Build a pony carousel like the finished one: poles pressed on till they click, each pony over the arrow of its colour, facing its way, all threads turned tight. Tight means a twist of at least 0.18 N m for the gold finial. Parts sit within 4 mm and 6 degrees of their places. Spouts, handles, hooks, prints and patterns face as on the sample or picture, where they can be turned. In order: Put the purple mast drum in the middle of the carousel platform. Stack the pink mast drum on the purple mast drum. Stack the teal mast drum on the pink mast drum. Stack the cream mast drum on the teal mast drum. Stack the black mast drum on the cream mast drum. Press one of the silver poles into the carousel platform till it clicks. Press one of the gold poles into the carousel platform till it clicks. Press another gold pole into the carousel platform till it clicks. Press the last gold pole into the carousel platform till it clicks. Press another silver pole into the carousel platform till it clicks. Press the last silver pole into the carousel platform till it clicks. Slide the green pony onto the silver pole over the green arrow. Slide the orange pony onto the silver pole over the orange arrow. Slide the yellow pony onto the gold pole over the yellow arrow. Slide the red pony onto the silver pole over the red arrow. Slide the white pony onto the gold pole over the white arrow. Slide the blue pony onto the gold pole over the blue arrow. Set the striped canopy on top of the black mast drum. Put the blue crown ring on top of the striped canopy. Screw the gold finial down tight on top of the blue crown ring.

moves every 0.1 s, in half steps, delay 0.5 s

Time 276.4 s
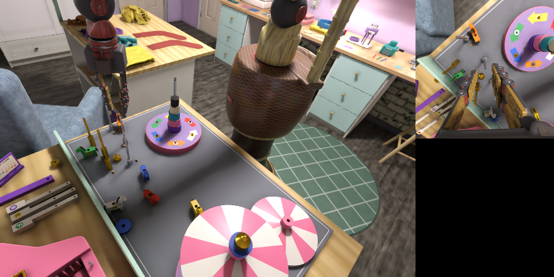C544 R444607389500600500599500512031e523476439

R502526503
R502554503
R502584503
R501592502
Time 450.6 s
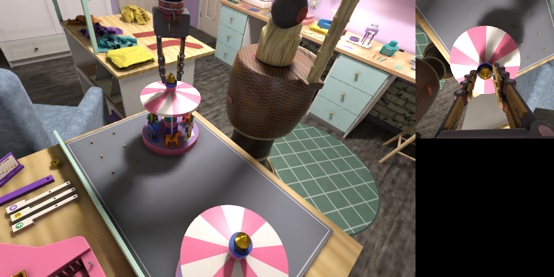C544 R483586406500600500406500467035e557452457

R501500502500400500500
R501500502500400500500
R504500502500400500500
R504500502500398500500
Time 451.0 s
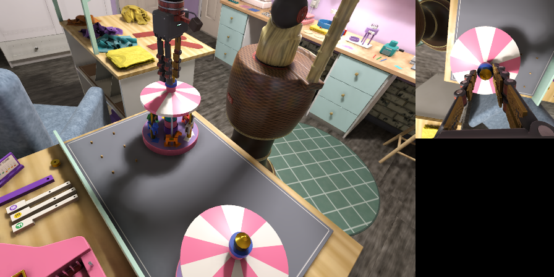C544 R484586406500600499454499411035e557451458

R502498503500398500500
R502498503500400500500
R502500503498400501500
R504500502498398501500
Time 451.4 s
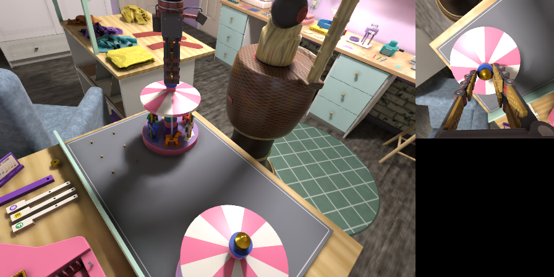C544 R483586406500600500518500402035e557452457

R503498501500398500500
R501498502500414500480
R501500502500440500500
R502500503500466500500
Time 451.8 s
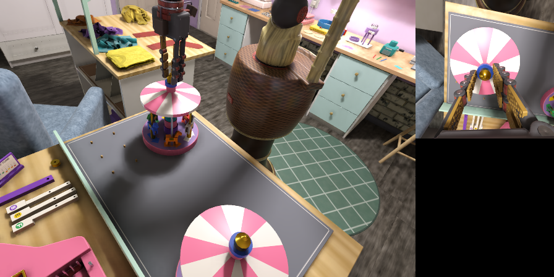C544 R483585406500600500581500441035e557451457

hold
hold
hold
hold
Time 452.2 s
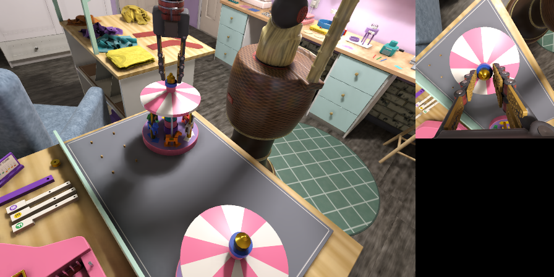C544 R484585406500600500599500511035e557451458

hold
hold
R504500502500518500500
R504502502500536500500
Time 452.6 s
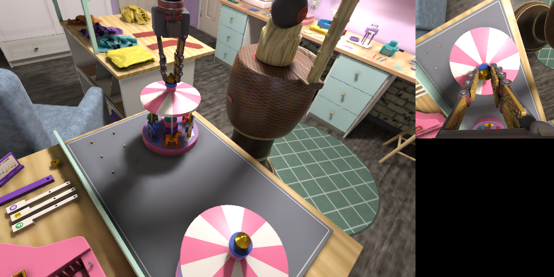C544 R483586406500600500595500533025e557452457

R504502502500550500500
R504504502500556500500
R504506502500558500500
R504506502500556500500
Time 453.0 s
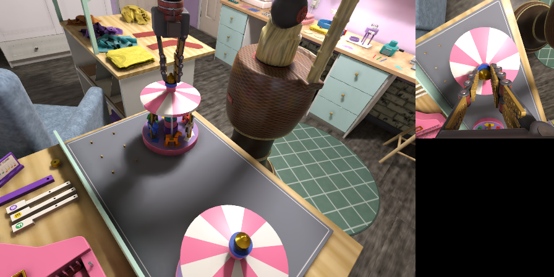C544 R483586406500600500595500532024e557451458

R502502503500478500500
hold
hold
hold
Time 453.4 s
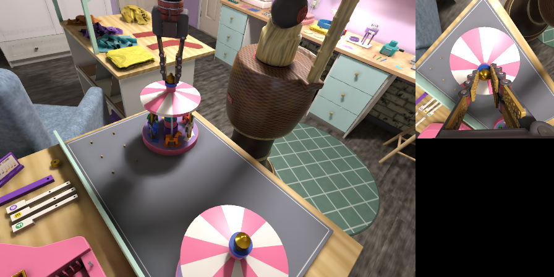C544 R483586406500600500600500500024e557452457

hold
R502504503500510500500
R502506503500520500500
R502508503500526500500
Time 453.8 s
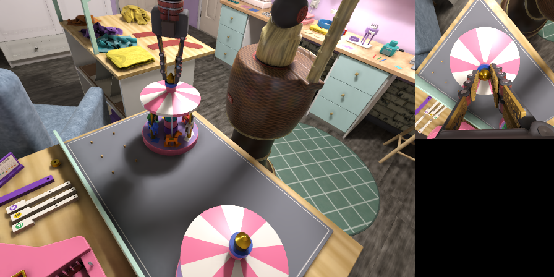C544 R483586406500600500600500499024e557452457

R502508503500526500500
R502508503500518500500
hold
hold
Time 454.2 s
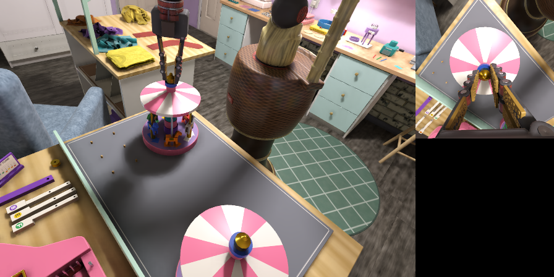C544 R483586406500600500600500495024e557452457

R502502503500500500500
hold
hold
hold
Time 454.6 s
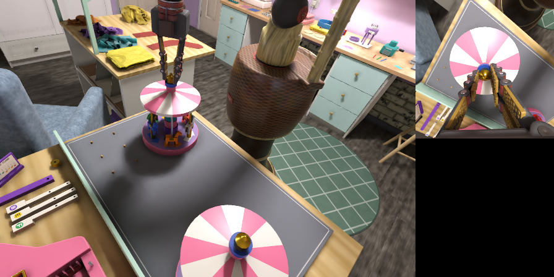C544 R483586406500600500598500482024e556452457

R503502505
hold
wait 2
R503502505500500500516
hold
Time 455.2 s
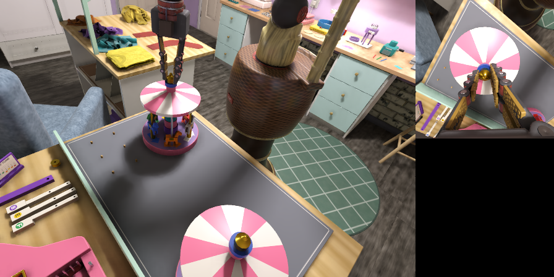C544 R483586406500600500598500482024e557452457

hold
hold
hold
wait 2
R502486503500502500500
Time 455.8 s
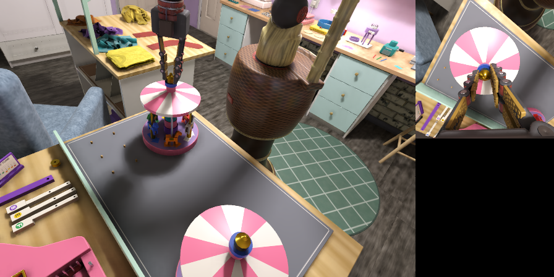C544 R483586406500600500598500482024e557451458

R502464503500502500507
R506436505
R518418512501500502521
R531420520
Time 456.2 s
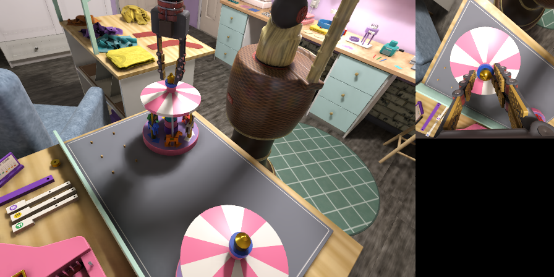C544 R483586406500600499598500481039e557452458

R541434528500500500527
R539454529
R530470523502500499519
R520482515
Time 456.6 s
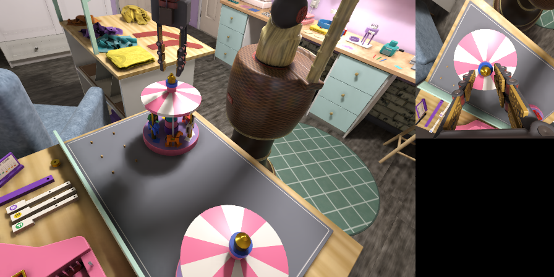C544 R484577407500600499598500480040e560449460

R514490510
R510494508
hold
R505498504
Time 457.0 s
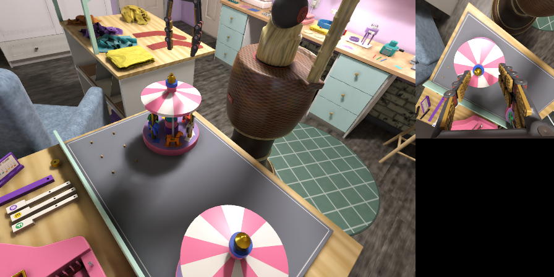C544 R491565412499600499598501480060e572444468

hold
hold
hold
hold
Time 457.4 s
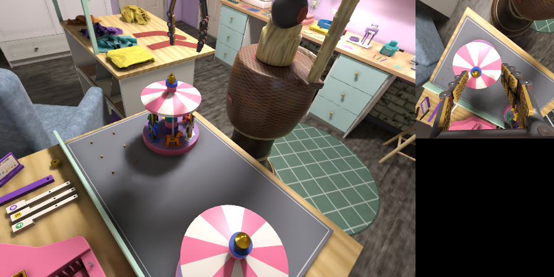C544 R494562414500600500598500480070e575443471

hold
hold
hold
hold
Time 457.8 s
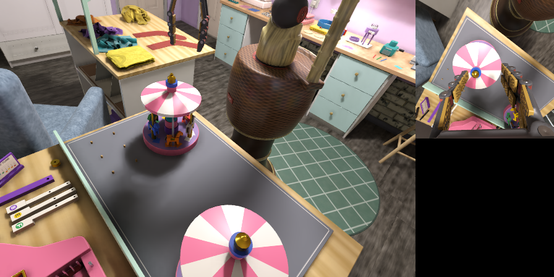C544 R494562414500600500598500480070e575443471

hold
hold
hold
hold
